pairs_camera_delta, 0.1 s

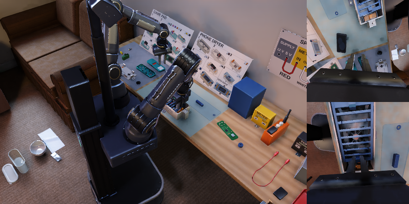R 155 24 1624, -4 66 75, 76 -46 45, 13. L 54 -253 1724, 0 70 71, -96 20 -20, 21. Base. Camera 2010, 0 -70 -71

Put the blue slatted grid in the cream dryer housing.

R: position x=+1 y=+4 z=+3 rotation rx=+0.0 ry=-0.1 rz=+0.1 grip=-13 | L: position x=+0 y=+0 z=+0 rotation rx=+0.0 ry=+0.0 rz=+0.0
